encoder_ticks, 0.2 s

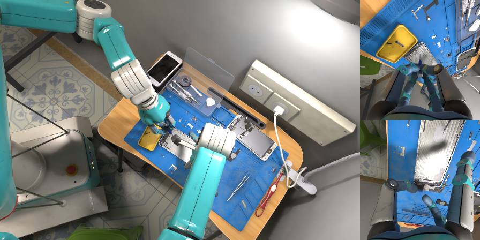R joints 104 55 -79 83 92 -82 48, 614 -212 51, 0 0 -100, 100 5 0, 18, tips 0 -16 111, 92 0 112, 0 15 111, -93 0 111. L joints 92 17 -52 91 -128 91 130, 541 -87 85, 28 -28 -92, 66 75 -3, 4, tips 0 8 123, 8 0 123, 0 -9 123, -10 0 124. Torso joints 43. Base. Camera 474 -329 785, 15 33 -93, 95 -30 5
3226,2673,1148,2994,3094,1120,2594,18,0,-16,111,92,0,112,0,15,111,-93,0,111,3095,2239,1457,3085,591,3084,3528,4,0,8,123,8,0,123,0,-9,123,-10,0,124,43,0,0,2048

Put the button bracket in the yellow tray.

3226,2673,1148,2994,3094,1120,2594,18,0,-16,111,96,0,108,0,16,112,-96,0,108,3096,2234,1454,3084,588,3085,3533,0,1,1,119,-4,-1,116,2,3,116,2,-1,117,43,0,0,2048
